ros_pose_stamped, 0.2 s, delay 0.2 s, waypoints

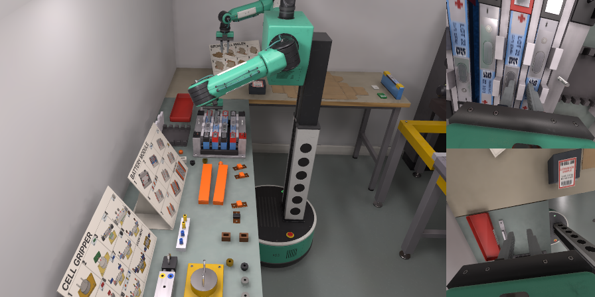R 358 -507 350, -1 0 -100, -100 0 1, 26. L 407 6 118, 1 0 -100, 100 1 1, 26. Base. Camera 300 1735 1056, 2 -84 -55, -100 -3 1
right_pose: {position: {x: 0.3576, y: -0.5067, z: 0.3499}, orientation: {x: 0.707, y: -0.707, z: -0.002, w: 0.003}}
right_gripper: {position: 0.0259}
left_pose: {position: {x: 0.4074, y: 0.0056, z: 0.1183}, orientation: {x: 0.705, y: 0.709, z: 0.005, w: 0.002}}
left_gripper: {position: 0.0259}
base: {forward: 0.0000, left: 0.0000, turn_left: 0.000}

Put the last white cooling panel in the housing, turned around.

right_pose: {position: {x: 0.3578, y: -0.5068, z: 0.3498}, orientation: {x: 0.705, y: -0.710, z: 0.001, w: 0.008}}
left_pose: {position: {x: 0.4078, y: 0.0065, z: 0.1315}, orientation: {x: 0.705, y: 0.710, z: 0.006, w: 0.002}}
base: {forward: 0.0007, left: -0.0002, turn_left: 0.000}
